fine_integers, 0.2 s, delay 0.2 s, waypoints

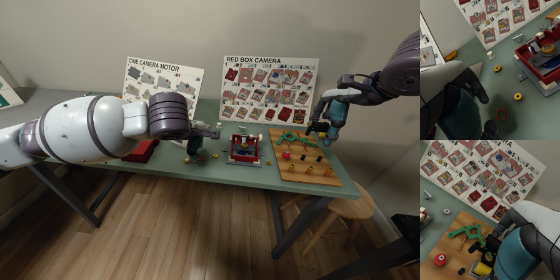R 713 -272 138, 1 0 -100, 100 -1 1, 56, tips 22 6 154, 22 110 155, 9 55 79. L 659 118 34, 5 0 -100, -100 0 -5, 20, tips 24 -30 133, 25 -86 135, 9 -54 93. Base. Head 9 39. Camera 262 13 422, 77 12 -63, 15 -99 0
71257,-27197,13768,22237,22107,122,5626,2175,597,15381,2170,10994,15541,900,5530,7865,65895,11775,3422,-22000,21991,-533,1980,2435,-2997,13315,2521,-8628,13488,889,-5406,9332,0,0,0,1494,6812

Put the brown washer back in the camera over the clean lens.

71254,-27143,13785,22220,22125,196,4045,2207,2103,15384,2264,9527,15559,899,5493,7932,66844,10782,726,-22001,21994,-532,1995,2439,-2975,13316,2517,-8633,13483,890,-5407,9344,10,12,9,1367,6810
